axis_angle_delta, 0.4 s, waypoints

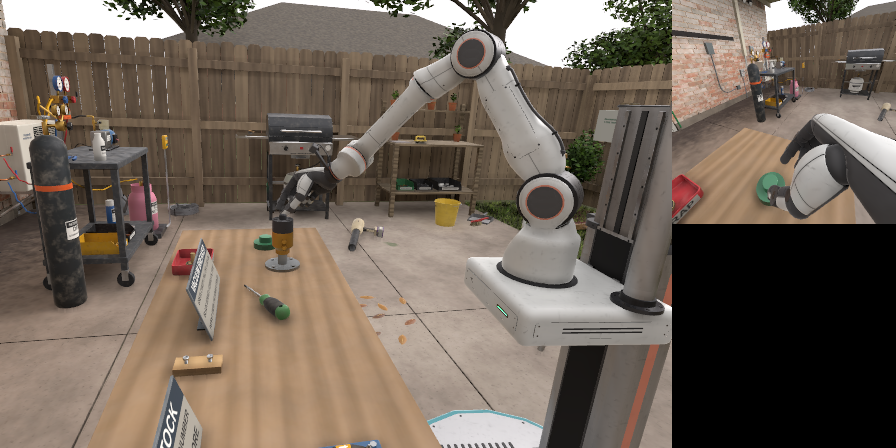R 657 -432 130, 61 11 -78, 27 -96 8, 25, tips 21 34 177, 21 99 178, 9 62 106, -14 57 94, -31 56 85. Camera 614 845 460, -10 -95 -28, -100 9 4

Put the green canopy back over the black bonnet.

position: 0.0 -2.2 -6.2; rotation: 0.40 -0.66 -0.63 16.3; gripper: 2.5; thumb: 0.1 0.0 0.0; index: 0.0 0.0 0.0; middle: 0.0 0.0 0.0; ring: 0.0 0.0 0.0; little: 0.0 0.0 0.0
